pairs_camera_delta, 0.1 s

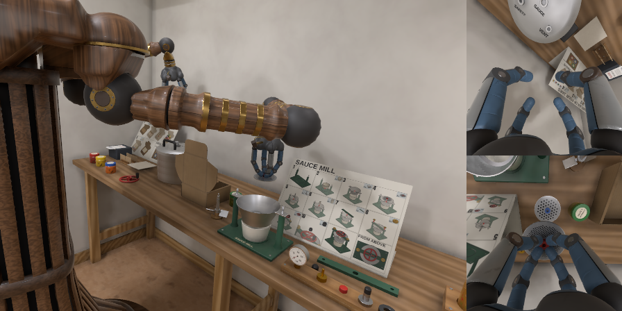R 141 75 1133, -6 96 26, -10 -27 96, 14, tips 0 -18 178, 18 1 179, 0 16 178, -17 0 178. L -334 -340 1528, 6 84 54, -66 44 -61, 69, tips 0 45 179, 45 0 179, 0 -44 179, -44 0 178. Base. Camera 1304, 8 -97 -25

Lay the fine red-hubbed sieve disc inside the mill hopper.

R: position x=-26 y=-4 z=-57 rotation rx=-0.6 ry=+0.0 rz=+0.9 grip=-14 thumb thumb_x=+0 thumb_y=+12 thumb_z=-7 index index_x=-17 index_y=-3 index_z=-9 middle middle_x=+2 middle_y=-16 middle_z=-9 ring ring_x=+16 ring_y=+1 ring_z=-9 | L: position x=+0 y=+0 z=+0 rotation rx=+0.1 ry=+0.0 rz=+0.1 grip=-1 thumb thumb_x=+0 thumb_y=+0 thumb_z=+0 index index_x=+0 index_y=+0 index_z=+0 middle middle_x=+0 middle_y=+0 middle_z=+0 ring ring_x=+0 ring_y=+0 ring_z=+0 | base forward=+0 left=+0 turn_left=+0.0
